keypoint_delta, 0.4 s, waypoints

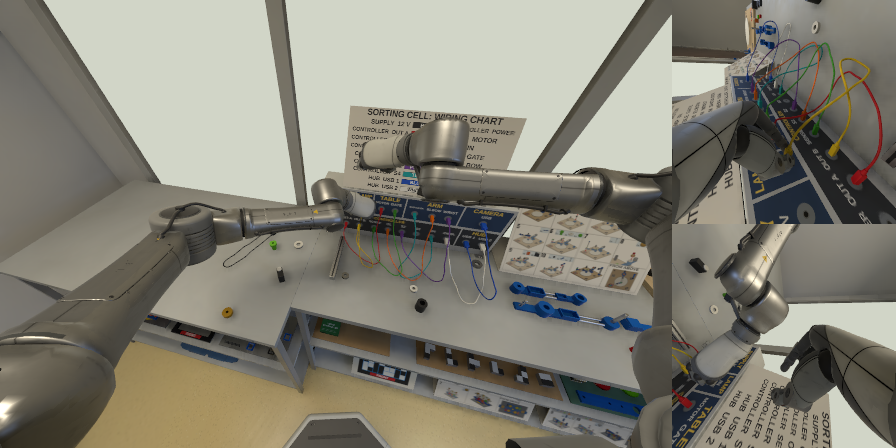R 105 319 551, 11 65 75, -98 -3 17, 16, tips 15 28 134, 17 74 135, 6 47 80, -11 43 71. L 97 537 621, 12 66 74, -96 -11 26, 0, tips 17 -40 134, 18 -61 135, 7 -49 68, -11 -47 60. Base. Camera 1500, 0 70 72, 100 0 0

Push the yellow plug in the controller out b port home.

R500500500496500501505500499t500500500i500500500m500500500r500501500 L504497513498503498498504498t503469485i506531483m500500500r500500500 B500500500
